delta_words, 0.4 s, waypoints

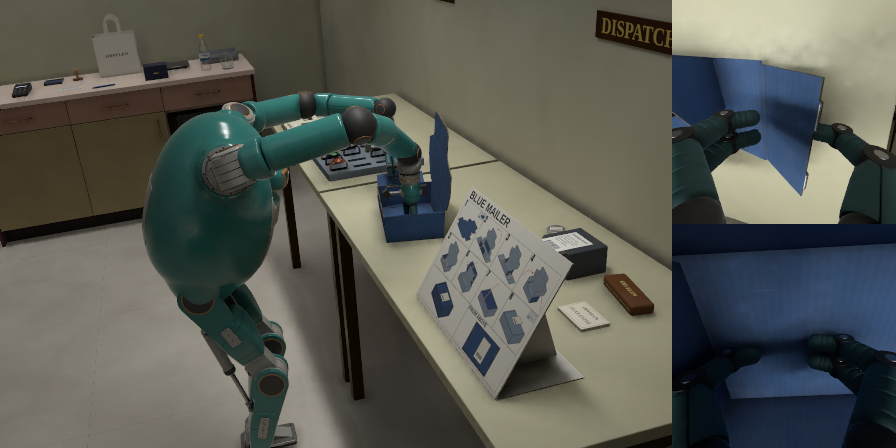R 156 876 1861, 2 100 1, -3 -1 100, 46, tips 0 -32 130, 12 31 130, -12 31 131. L 121 829 2147, 5 96 -27, -1 27 96, 46, tips 0 33 130, 12 -31 130, -12 -31 131. Base. Camera 879, -4 41 91, 100 9 0

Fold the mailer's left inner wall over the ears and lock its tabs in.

R down 14 near 1 tipaway 0 open 4t500500502i500506504m500502502 L right 2 up 40 near 27 tipnear 11 cw 1 tipright 3 close 1t500500500i500500500m500500500 B500500500
